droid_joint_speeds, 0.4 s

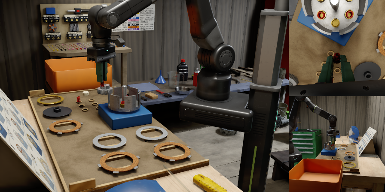R joints -56 34 84 0 62 62, 390 378 1030, 1 0 -100, 9 100 0, 14. Torso joints 500. Base. Camera -251 1359 1357, 41 -86 -32, -90 -43 2

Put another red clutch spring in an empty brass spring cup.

[-0.44, -0.29, 0.24, 0.01, 0.05, 0.56, 0.89, 0.000, 0.000, 0.000, 0.000]
